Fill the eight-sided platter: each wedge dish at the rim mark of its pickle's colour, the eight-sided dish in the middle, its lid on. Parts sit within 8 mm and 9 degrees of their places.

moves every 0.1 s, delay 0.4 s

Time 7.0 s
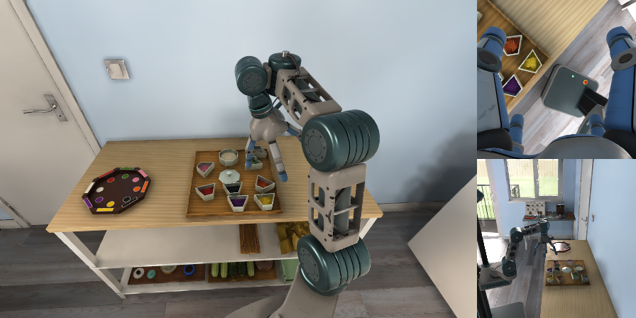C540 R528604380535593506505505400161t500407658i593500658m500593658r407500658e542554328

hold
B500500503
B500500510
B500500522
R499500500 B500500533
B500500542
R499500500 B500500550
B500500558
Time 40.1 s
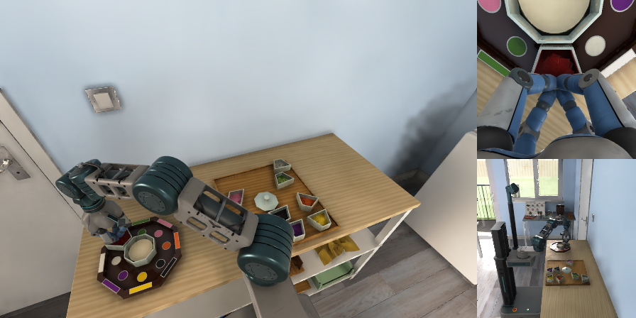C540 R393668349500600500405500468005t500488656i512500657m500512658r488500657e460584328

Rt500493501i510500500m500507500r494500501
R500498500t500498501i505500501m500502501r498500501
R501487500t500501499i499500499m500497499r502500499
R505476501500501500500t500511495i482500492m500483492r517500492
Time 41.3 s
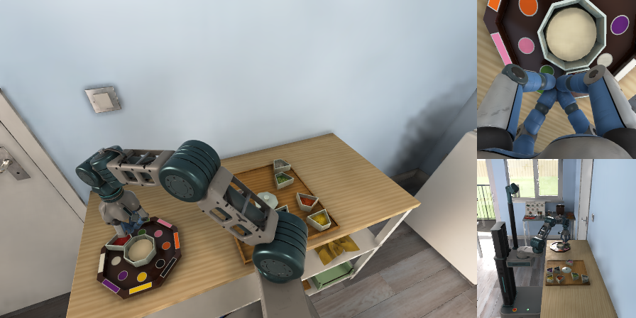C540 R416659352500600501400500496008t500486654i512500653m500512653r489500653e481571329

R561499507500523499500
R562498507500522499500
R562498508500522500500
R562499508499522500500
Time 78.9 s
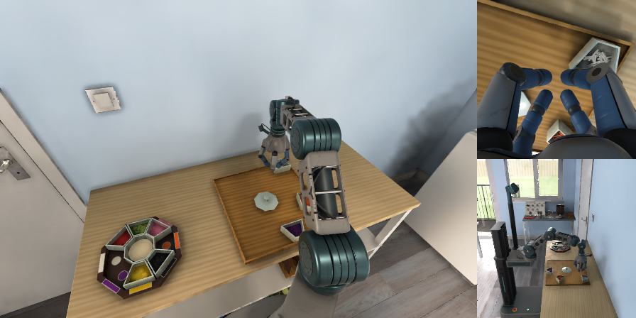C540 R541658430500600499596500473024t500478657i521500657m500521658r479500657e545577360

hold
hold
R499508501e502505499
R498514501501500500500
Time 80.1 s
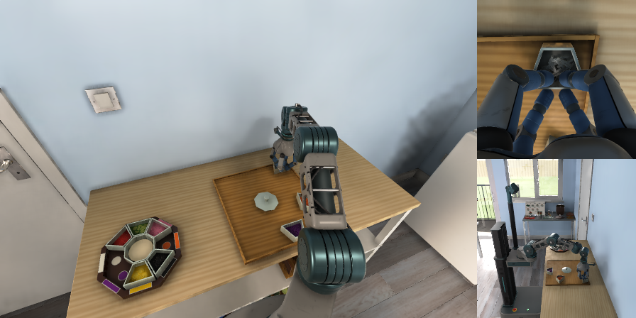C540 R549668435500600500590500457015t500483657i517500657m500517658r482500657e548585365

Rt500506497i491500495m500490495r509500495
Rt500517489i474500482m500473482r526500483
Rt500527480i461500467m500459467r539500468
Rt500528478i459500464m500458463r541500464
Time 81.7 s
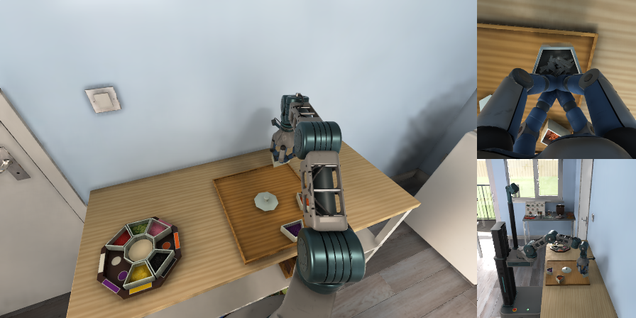C540 R544653431500600501597500476002t500490656i510500656m500511656r489500656e546576360

R459500476500460500500
R457500476500460500500
R457499476499460500500
R455499477499460500500
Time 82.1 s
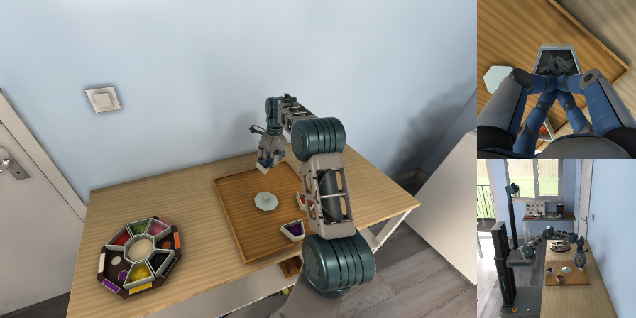C540 R528652420501600501594499535002t500490656i510500656m500511656r489500656e542570351

R453500477499460500500
R452500476499459501500
R451500476500459501500
R450499475500460500500e480501491
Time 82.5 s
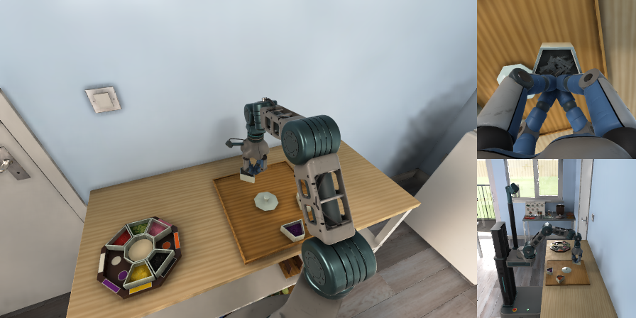C541 R509652410501600501557499582002t500490656i510500656m500511656r489500656e535567345

R449499473500460500500e478503493
R448499473499460500500e476502494
R447499472499460500500e474502494
R446500470500460500500
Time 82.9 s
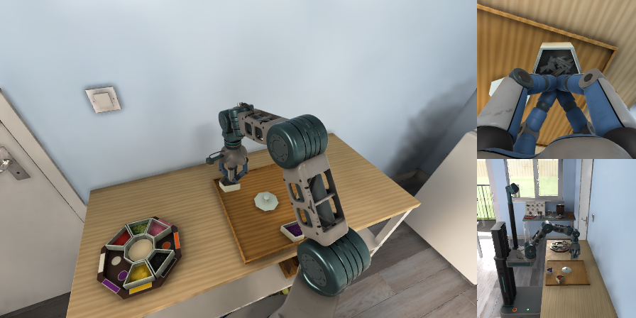C540 R488652399500600501500499600002t500490656i510500656m500511656r489500656e526566341

R446500469500460500500
R447499468500461500500
R447500467499461500500
R448500466499461501500
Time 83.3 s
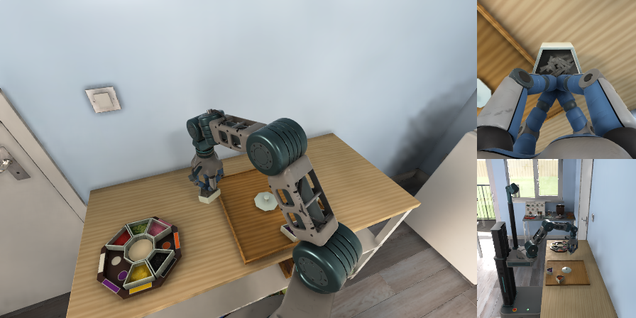C540 R465652387500600500443500582002t500490656i510500656m500511656r489500656e515567338

R449500465500461501500
R450499463500462500500e467509490
R451499462500462500500e466512490
R452500461500461500500
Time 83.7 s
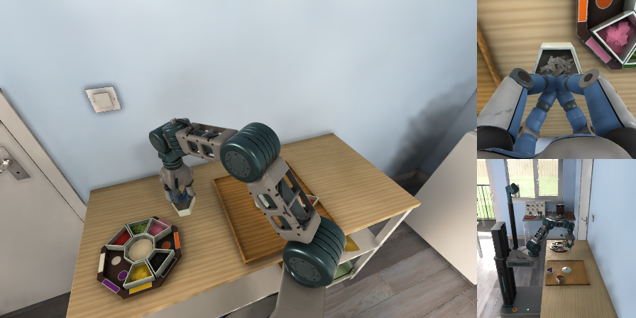C540 R442652373500600500407500537002t500490656i510500656m500511656r489500656e501568335

R452500461500461501500
R452500459500461500500
R454501459500461500500
R457505460500462500500
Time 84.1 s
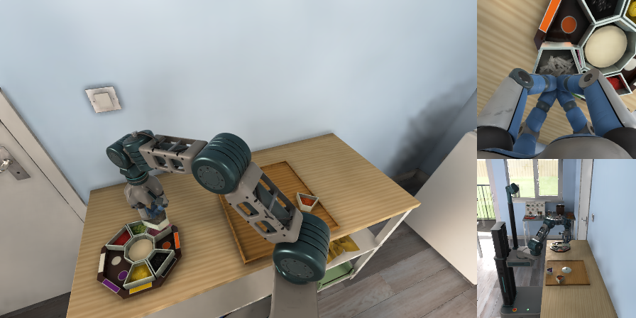C541 R421652357500600500402500480002t500490656i510500656m500511656r489500656e487573331

R461508463500464501500
R469510470500471501500
R479508478500480501500
R489505489500489501500
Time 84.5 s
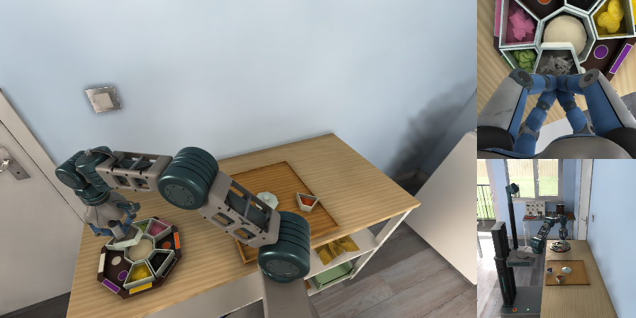C540 R401653339501600500429500429002t500490656i510500656m500511656r489500656e471577324

R497501497t500525482
hold
hold
hold
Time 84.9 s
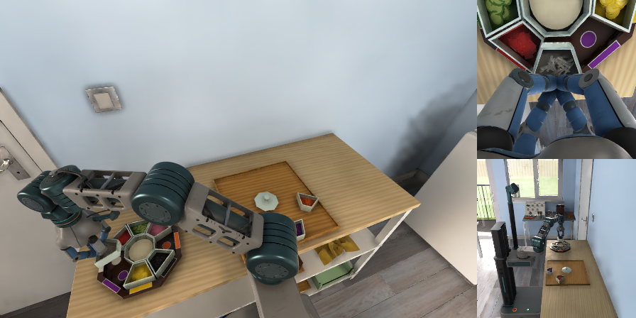C540 R391657329500600500456500410002t500490656i510500656m500511656r489500656e462581320

hold
R501507500
R502514500e499507501
R503520500500500499500e499510501
R503520500
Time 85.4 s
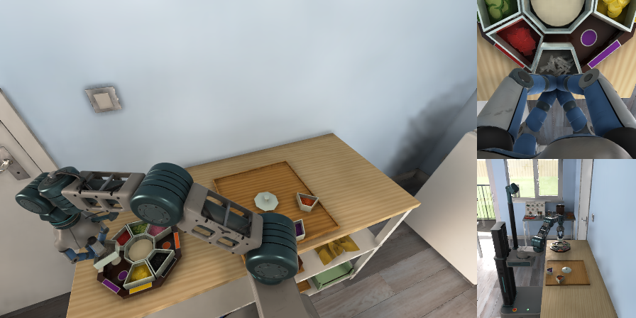C540 R391657329499600500456500410002t500490656i510500656m500511656r489500656e462581320

R502518500
R501514500t500519487i468500475m500467475r532500476
R500508500t500507496i488500493m500488493r512500493
R500503500t500499500i501500500m500501500r499500500
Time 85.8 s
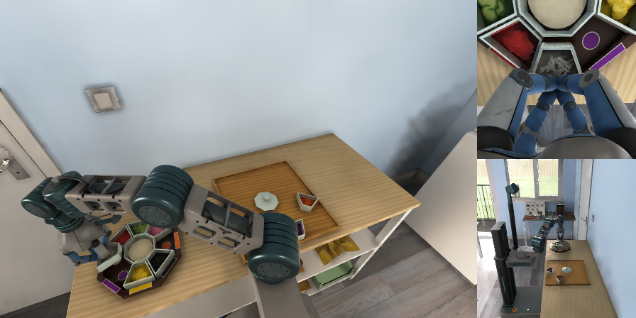C540 R392663329500600500456500410002t500490656i510500656m500511656r489500656e462584320

Rt500497500i503500500m500503500r497500500
Rt500495500i505500500m500505500r495500500
Rt500492500i509500500m500509500r492500500
Rt500490501i510500500m500510500r491500500
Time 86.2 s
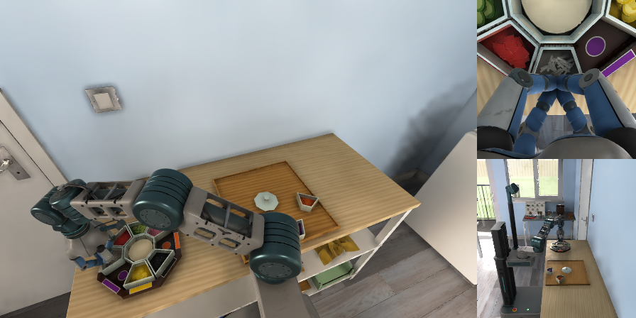C540 R392668329500600500456500410004t500489656i511500656m500512657r488500656e462585320

Rt500494502i507500501m500506501r494500501
R500497500t500498501i503500501r498500501
R501486500i500500501m500500501
R506476501500501500500m500499500
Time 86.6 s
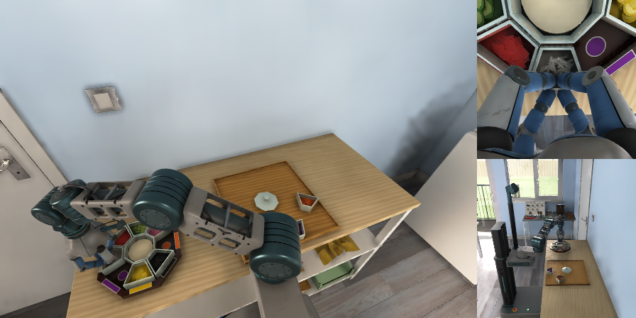C540 R392668329500600500456500410017t500482656i518500657m500518657r482500656e462585320

R525476505500507500500
R545483510500513500500
R558490513500517500500
R562496513500518500500e555478503
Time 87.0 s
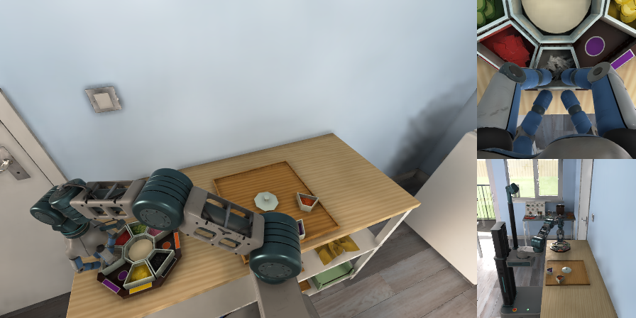C540 R393664329500600500456500410025t500478657i522500658m500522658r478500657e463583320

R563499513500518499500e555481500
R564498513500518499500
R563498513499518499500
R562499512499518499500
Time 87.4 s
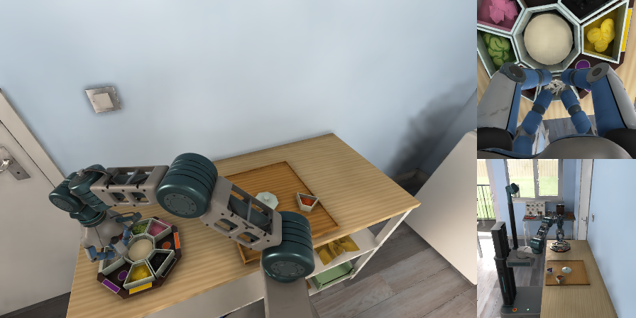C540 R412658333499600501439500421025t500478657i522500658m500522658r479500657e484572321

R562499513499518499500
R563498513500518499500
R563498513500518499500
R562499513500518499500
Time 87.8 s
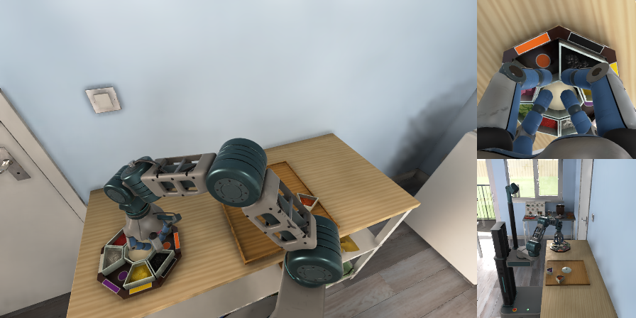C540 R439658339500600501420500440025t500478657i522500658m500522658r479500657e506564321

R562499513499518499500e544492487
R562498513500518499500
R563498513500518499500
R562499514500518500500
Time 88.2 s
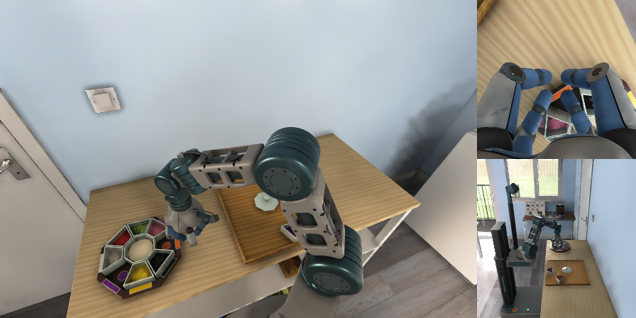C540 R466657345500600501407500464025t500478657i522500658m500522658r479500657e526558317

R562499514500518500500
R563498513500518499500
R562499513500518499500
R562500513500519499500
